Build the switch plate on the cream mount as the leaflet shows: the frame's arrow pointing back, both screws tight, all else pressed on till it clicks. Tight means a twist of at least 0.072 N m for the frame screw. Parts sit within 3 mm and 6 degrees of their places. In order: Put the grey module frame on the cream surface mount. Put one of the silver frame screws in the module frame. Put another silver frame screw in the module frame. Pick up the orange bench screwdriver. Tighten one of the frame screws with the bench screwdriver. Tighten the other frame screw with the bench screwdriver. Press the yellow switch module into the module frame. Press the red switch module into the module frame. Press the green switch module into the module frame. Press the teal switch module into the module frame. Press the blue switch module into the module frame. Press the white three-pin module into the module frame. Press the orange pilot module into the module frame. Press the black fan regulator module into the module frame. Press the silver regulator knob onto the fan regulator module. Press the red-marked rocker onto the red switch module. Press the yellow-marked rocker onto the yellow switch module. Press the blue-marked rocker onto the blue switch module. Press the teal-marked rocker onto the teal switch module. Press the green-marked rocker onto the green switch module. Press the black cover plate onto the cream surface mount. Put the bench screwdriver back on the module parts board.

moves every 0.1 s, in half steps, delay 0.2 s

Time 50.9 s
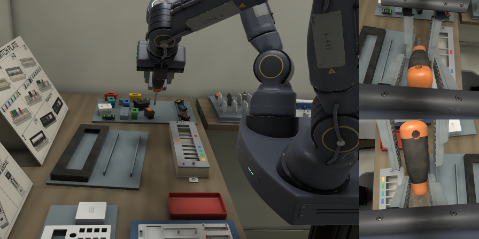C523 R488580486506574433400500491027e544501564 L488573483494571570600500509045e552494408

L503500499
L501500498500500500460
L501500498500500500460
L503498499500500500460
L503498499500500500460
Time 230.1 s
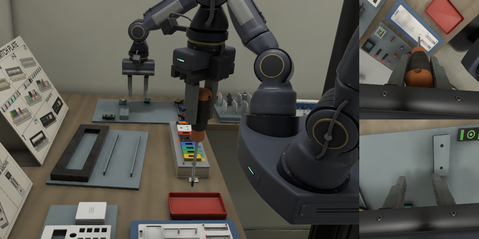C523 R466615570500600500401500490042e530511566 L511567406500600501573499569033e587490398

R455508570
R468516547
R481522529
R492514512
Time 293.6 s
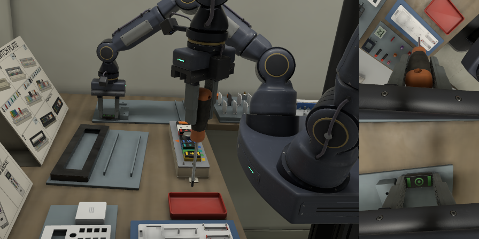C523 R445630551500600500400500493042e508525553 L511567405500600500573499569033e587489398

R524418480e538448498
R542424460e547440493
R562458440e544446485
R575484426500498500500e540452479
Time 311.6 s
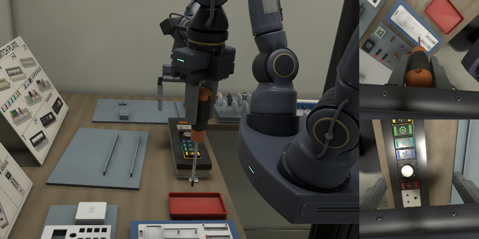C523 R503598503502597474400500491106e551491549 L510567406500600501573499568033e586489398

R439412503460500495500 L475508585518520515500
R454412490462500496460 L473510593521524516500
R471418476466500498500 L473508593523524517500
R488432468472500498500 L475508594524522515500
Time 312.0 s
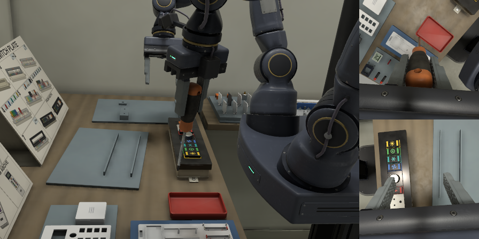C523 R490580504505585448400500491068e553492554 L505569421492599512581499559033e585489399

R498450471479500497500 L475506594525522513500
R502472481 L474508596525524513500
L474508596527524514500
L475506594526522512500
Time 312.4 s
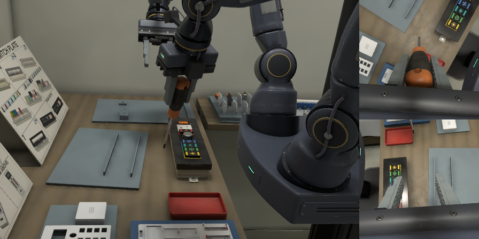C523 R487567498506575434400500490050e553492555 L500571441485594531590499544033e580488403

L475506594526522510500
L474506596527524508500
L477504590527522508500e440506530
L480504588525522507500e441510528
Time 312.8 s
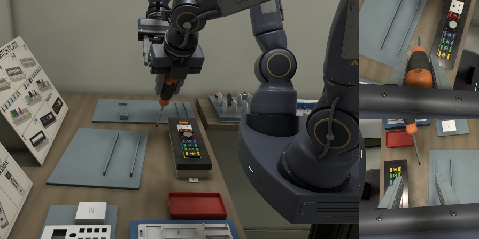C523 R487566498506574434400500490050e553492555 L494573462486585550596500528033e570488408

L482504580524520504500e441514524
L485504563521516503500
L490500546516510503500
L496498524508506501500
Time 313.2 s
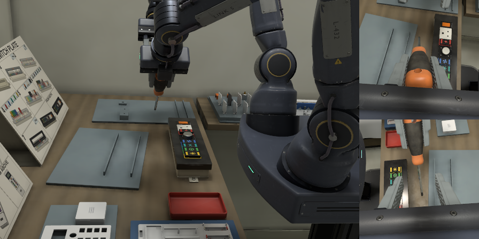C523 R487566498506574434400500491050e553492555 L489574480492574566599499513033e558490414

hold
hold
hold
hold
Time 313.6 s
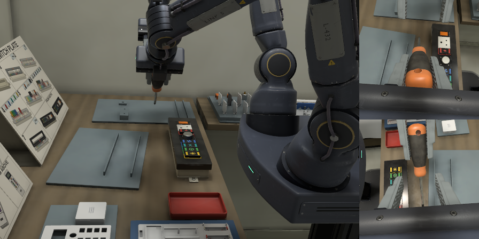C523 R487566498506574433400500490050e553492555 L488574484494571570600500509033e552491416

hold
hold
R503500497
L503498499502500501500
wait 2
R503506493499502502492
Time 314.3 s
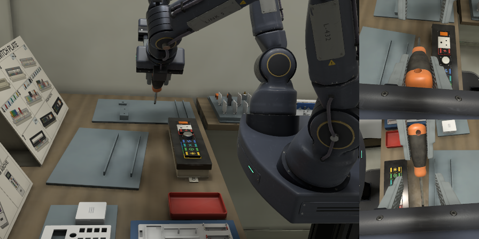C523 R487567498506574433400500490050e553492555 L488574484494571571600500509033e553491415

R504518482
R504530471500500500500
R505538465
R506538463
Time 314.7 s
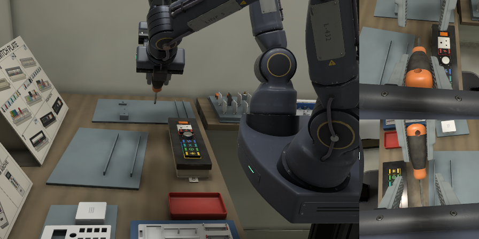C523 R487569495505574433400499491050e553492555 L488574484494571571600500509033e553491415

R507534466
R506528472
R505520480
R502508490
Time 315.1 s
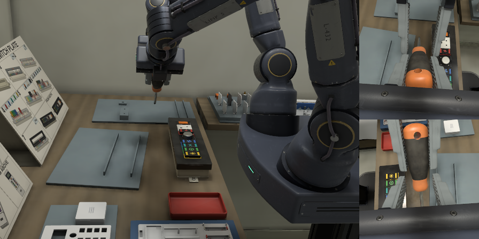C523 R488577488506574433400500491042e547494553 L488574484494571571600500509033e553491415

R502502496
hold
R503498499500500500460
R503498499500500500460
R503498499500500500460
hold
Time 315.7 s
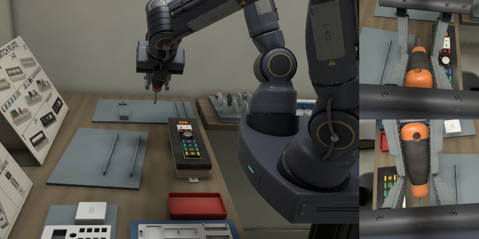C523 R488580486506574433400500491042e545494553 L488574484494571571600500509033e553491415

R503500499500500500472
hold
hold
R504498500
hold
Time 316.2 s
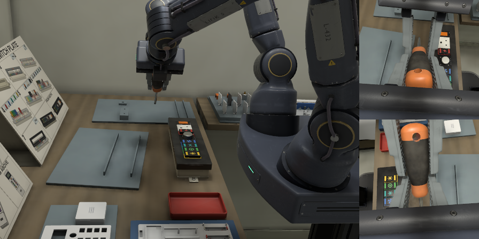C523 R488580486505574433400500491027e545494553 L488574484494571571600500508033e552491415

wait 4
L501498498500498500517
hold
hold
hold
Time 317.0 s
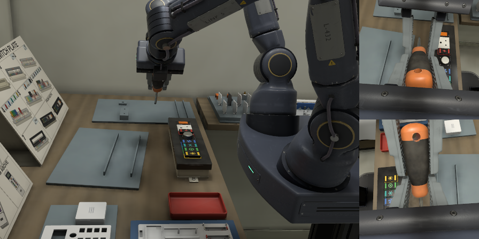C523 R488579486506574433400500491027e545494553 L488574484494571571600499509034e553491415

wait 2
L503492493
L505478478
L505458459
L507442442
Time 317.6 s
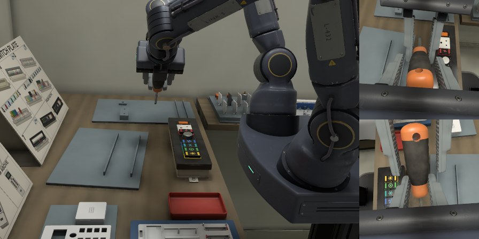C523 R488580486506574433400500491027e545494553 L488574484494571571600500509050e553491415

L507434435
L509434436
R502502510 L508444444
R501506527 L506456457
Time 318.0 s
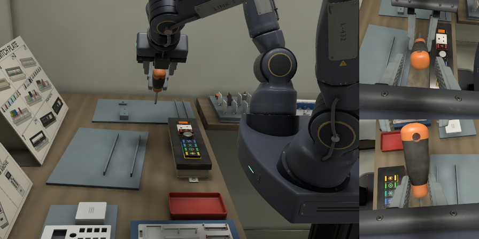C523 R488579486506574433400500491027e545494553 L489563473494570571600500509050e561489409

R504508544502486501500 L504474476
R511512558508464501500 L502488490
R513516563512446503500
R512516565515436505500
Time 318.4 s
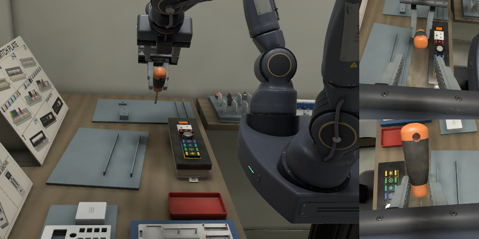C523 R489581491508575434401499487027e545495554 L490553463494571571600500509050e567489405

R512514565515434507500 L503498499
R511514564514434508500
R511514564513432510500
R508514565512430512500
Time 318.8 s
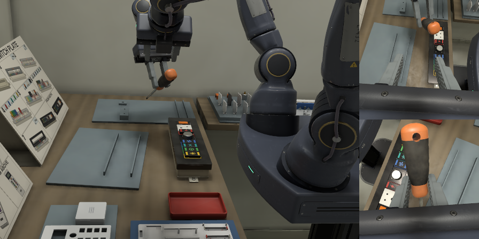C523 R491584503528580447413499452027e538498554 L490553463494571571600500509050e567489405

R506514564509432513500
R506514564509434515500
R504514565506432516500e502504510
R503512563504432515500
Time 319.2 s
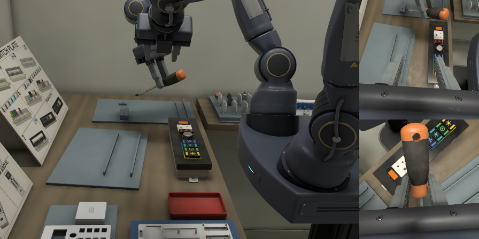C523 R492587519543587475451499413027e534500554 L490553463494571571600500509050e567489405

R502514564502432516500
R501514562501434518500
R500512559499434517500
R500512559497432516500
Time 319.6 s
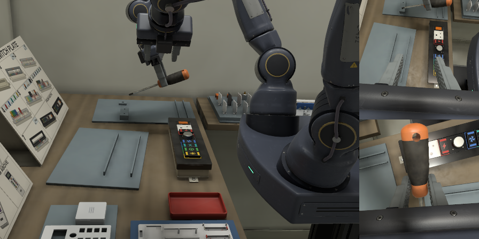C523 R493591533538592499500499400027e536500556 L490553463494571571600499509050e567489405

R500512559495434515500
R498512558493434515500
R499512556492434512500
R498512554491434511500
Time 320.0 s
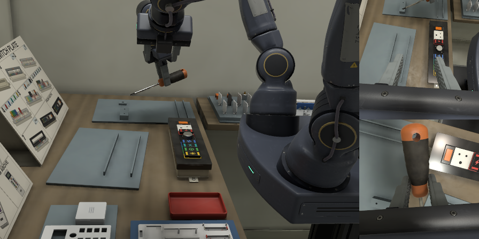C523 R492594544526596511542499409027e543498558 L490553463494571571600500509050e567489405

R500512555489432510500
R501512551487434509500
R500512553486432507500
R503512552485432504500
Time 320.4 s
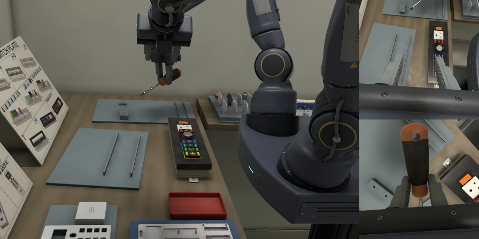C523 R492597557509599513584499445027e551496561 L490553463494571571600500509050e567489405

R501512555485434504500
R502512558488440503500
R505524568491456500500
R506542575496478500500
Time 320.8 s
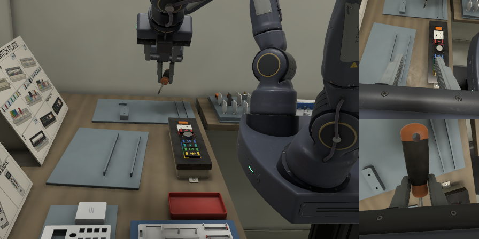C523 R492600569501600504600500491027e555496564 L490553463494571571600500509050e567489405

R505566566
R502590538
R502592514
R502578501e466540531
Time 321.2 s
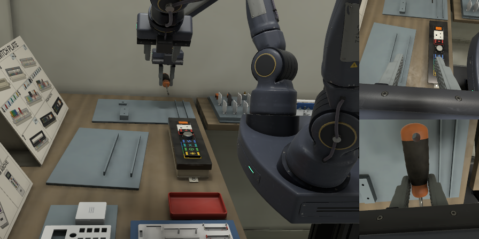C523 R492609584500600499599500512027e552501571 L490553463494571571600500509050e567489405

R502556496
R502542496
R502524496
hold
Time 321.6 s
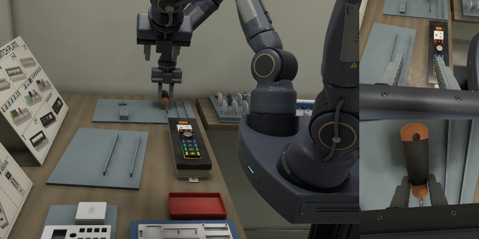C523 R492627586500600500599500511027e544510578 L490553463494571571600500509050e567489405

hold
hold
hold
hold
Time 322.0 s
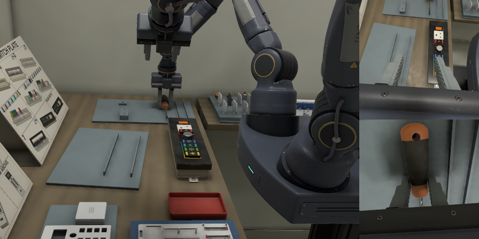C523 R492630586500600500599500511027e542511578 L490553463494571571600500509050e567489405

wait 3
R501502498
R501504498
R503506499
R503498499
hold
